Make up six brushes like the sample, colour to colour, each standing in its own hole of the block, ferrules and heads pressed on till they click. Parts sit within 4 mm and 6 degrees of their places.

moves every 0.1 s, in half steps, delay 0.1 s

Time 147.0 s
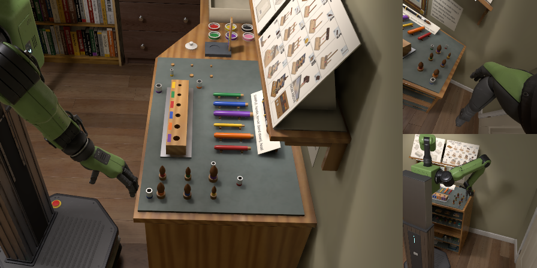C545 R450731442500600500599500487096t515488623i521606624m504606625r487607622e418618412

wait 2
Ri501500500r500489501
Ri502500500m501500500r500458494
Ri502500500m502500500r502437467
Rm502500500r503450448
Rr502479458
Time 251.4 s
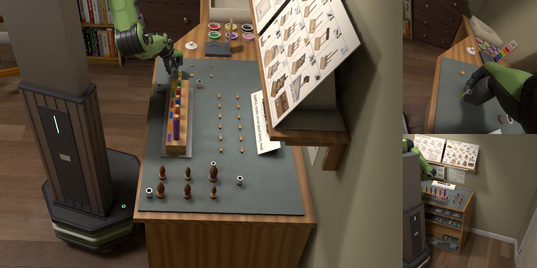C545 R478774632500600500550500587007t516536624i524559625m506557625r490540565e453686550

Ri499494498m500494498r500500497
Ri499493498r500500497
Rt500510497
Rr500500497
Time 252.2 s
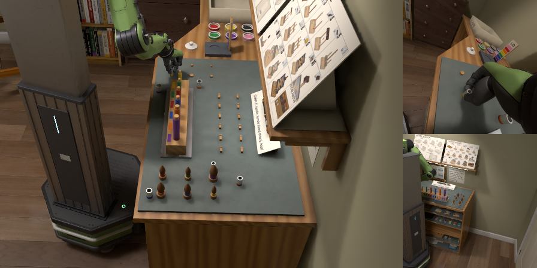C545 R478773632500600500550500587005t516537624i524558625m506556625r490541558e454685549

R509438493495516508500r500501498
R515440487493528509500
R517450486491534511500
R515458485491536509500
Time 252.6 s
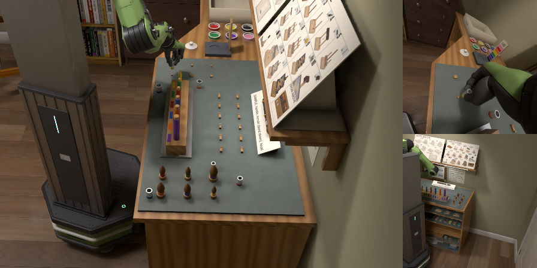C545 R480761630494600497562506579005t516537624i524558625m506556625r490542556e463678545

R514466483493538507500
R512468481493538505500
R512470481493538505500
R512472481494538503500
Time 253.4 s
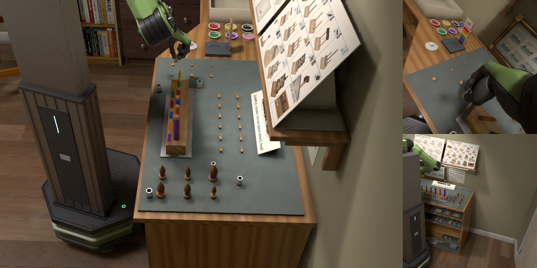C545 R484748622484599496593516533005t516537624i524558625m506556625r490542556e473670545

R506476474496538498500
R504476474496538496500
R504478474496538496500
R504478474499538494500
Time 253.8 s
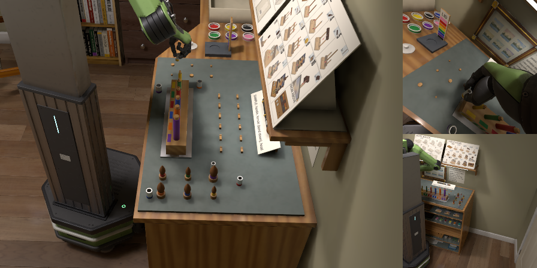C545 R486743616486599498599514505005t516537624i524558625m506556625r490542556e474669545

R503478472499538494500
R503480472497538492500
R503484470497538492500
R501484472499538492500
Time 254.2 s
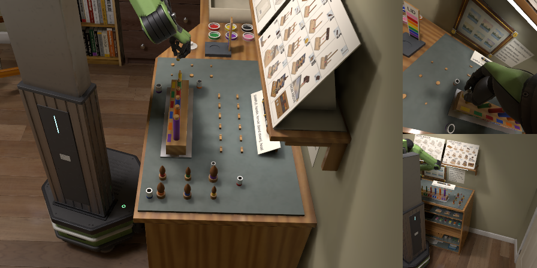C545 R487738610491600500597509477005t516537624i524558625m506556625r490542556e474669544

R501488472499538492500
R503490472497538490500
R503496472497536490500
R501500472499536490500
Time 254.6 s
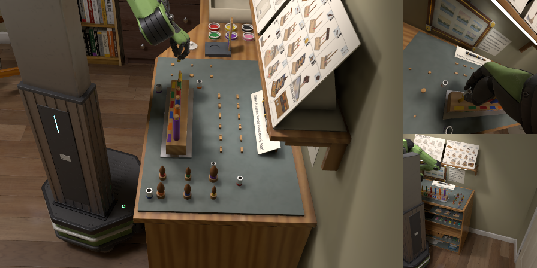C545 R487736604498600500587502451005t516537624i524558625m506556625r490542556e472671545

R500508476499536492500
R502514480499534492500
R501518488498526496500
R501518494498516498500
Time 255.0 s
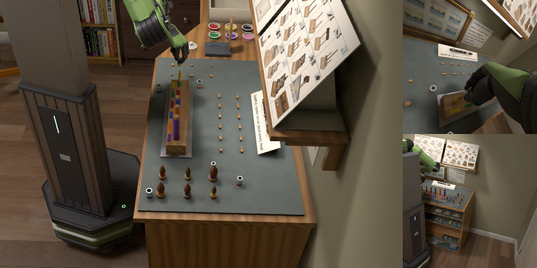C545 R487738600503600500574497433005t516537624i524558625m506556625r490542556e469674545

R500514498500508500500
R500508500500504500500
hold
hold
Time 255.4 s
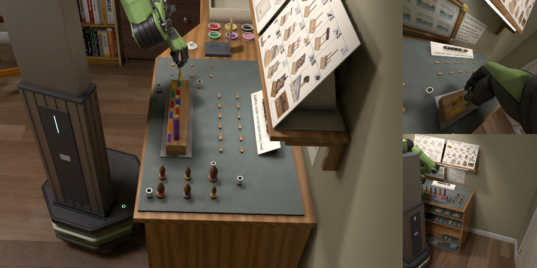C545 R487741599504600499568496427005t516537624i524558625m506556625r490542556e467677547

hold
R500502502498504500500
R502506502496506500500
R502508500496506500500
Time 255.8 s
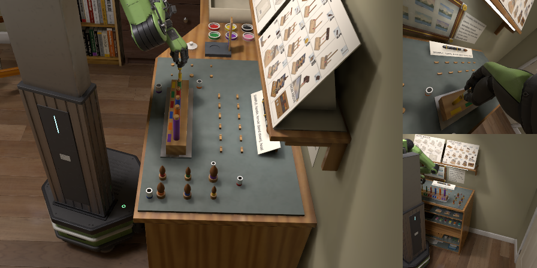C545 R488741599504600497567495425005t516537624i524558625m506556625r490542556e466679548

R500506500498504500500
R500506500498504500500
R500508500500504500500
R500510500500504500500
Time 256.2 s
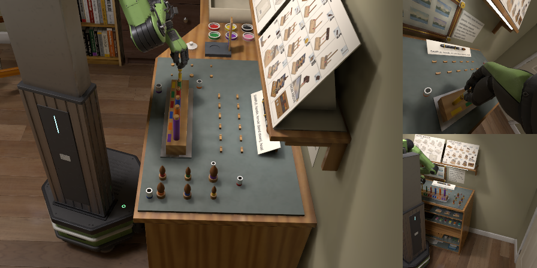C545 R488743599504600496564494423005t516537624i524558625m506556625r490542556e465680549

R500508502500504500500
R500504502t502510497r500501500
hold
hold
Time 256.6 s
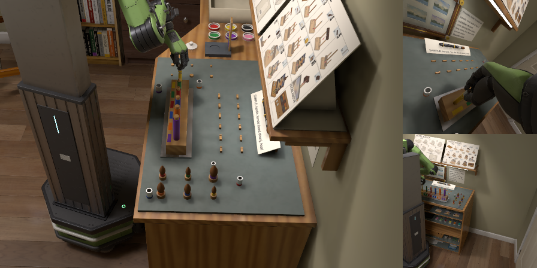C545 R488744599504600496563494422005t517537624i524558625m506556625r490543556e464681550

R498502500500502500500t501517493i498490496m500493496
R500506500t501522491i497488495m499490495
R500514500500504500500t501522491
R498520502502504502500t502523491i497486495m499490495
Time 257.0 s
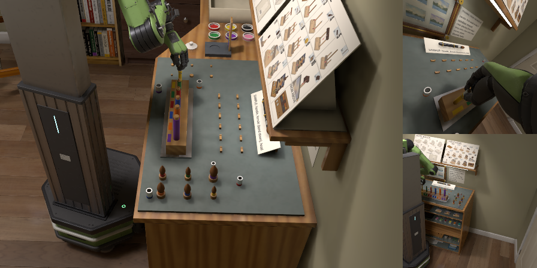C545 R488745599504600496561495421004t516538624i523558625m505555625r490543556e464682550

R498520502502504502500
R500520500
Rt502520491i497484493m501495498
R502510498
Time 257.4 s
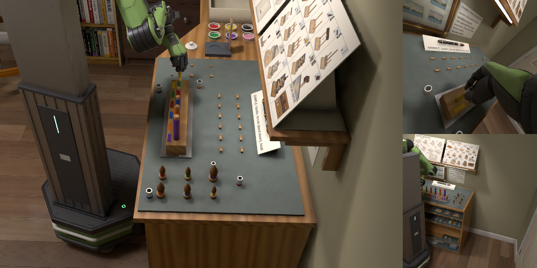C545 R487748600503600497560496420000t516540623i523560626m505550622r490543556e463683551

R502500498i497482492m501499500
R502492498498498500500
R502484498498496500500
R500480500498496498500
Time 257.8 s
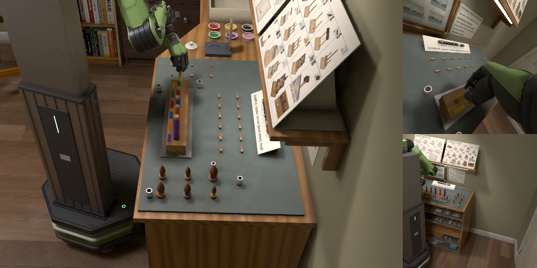C545 R488746599503600496561495421000t517540623i524561626m506551623r490543556e463682550

R498484500500496498500
R500490500
R500496500500498500500t501519492
hold
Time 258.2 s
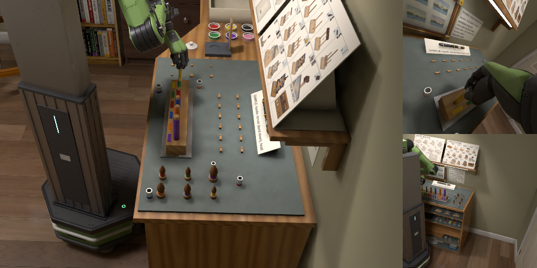C545 R488744599504600496563495422000t517540623i524561626m506551623r490543556e464681550

hold
R500504500498502500500
R500510500498504500500t500519492i496481492m500499500
R500512500500506500500
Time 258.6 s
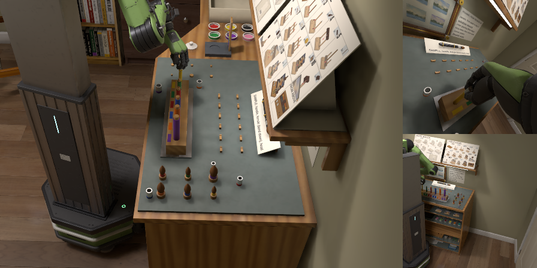C545 R488745599503600495562494421000t516540623i524561626m506551623r490543556e464682550

R500512500500506500500t500515494i498485494
R500510500500506500500t500505498i500495498m501500500
R500510498t500499500i500501500m500501500
R502506498500502500500t500498500i499502500m500502500
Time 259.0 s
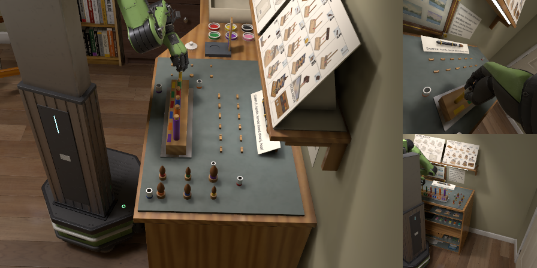C545 R488747599504600495559494419002t516539623i525561625m506551623r490543556e463683551

Rt500497500i500503500m500504500
R502500498t500497500i500504500m500505501
Rt499489500i500509500m500516502r500498504
R502500498500500500500t499490501i500505500m500518503r500499505
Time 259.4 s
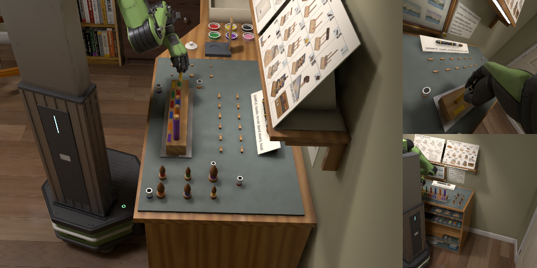C545 R488747599504600495558494419010t516535624i524566626m506555623r490543556e463683551

R504496498500498498500i500501500m500512502r500499505
R508476503504492496500m500503501r500499506
R515458509507482493500t500496500i500502500m500502500
R526460519507472495500t500496500r500499504
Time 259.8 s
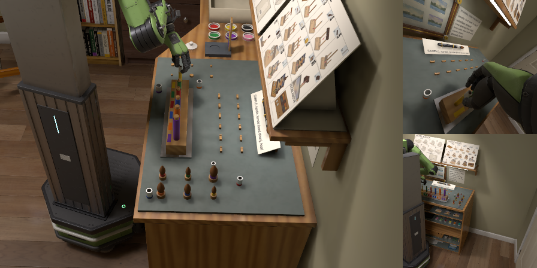C545 R489744599506600497562494421028t515526624i524569626m506569625r490541563e464681550

R534474527504466498500t500496500
R531490529504462502500
R526502526502462504500
R520508520499462506500
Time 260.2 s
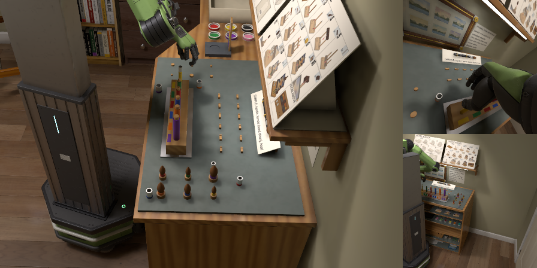C545 R496740605506600502581496442034t515522624i524572626m506571625r490540566e474673548

R518512518499462506500
R517514516499462506500
R515516515499462506500
R515518515499462506500
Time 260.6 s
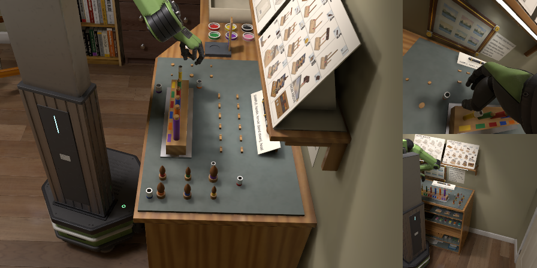C545 R500743609501600503594500467035t515522624i524572626m506571625r490540566e479667547

R513520513497462506500
R511520511497460506500
R511522511499462506500
R511522511499462506500
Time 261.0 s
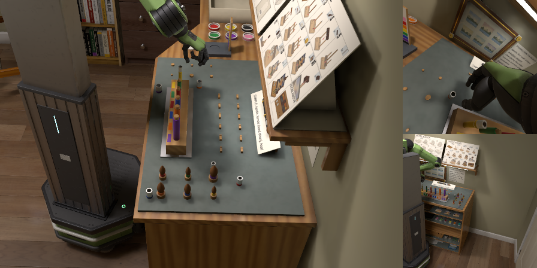C545 R502747611495600500600505494035t515522624i524572626m506571625r490540566e483663547

R511522511499462506500
R511520509500462504500
R509520509500462504500
R509520509500462504500
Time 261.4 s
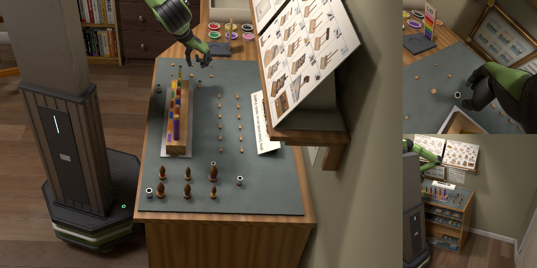C545 R504751613492600498598508519035t515522624i524572626m506571625r490540566e485660547

R509520507500460502500
R509520507500462502500
R508522505500462502500
R508522505502462500500
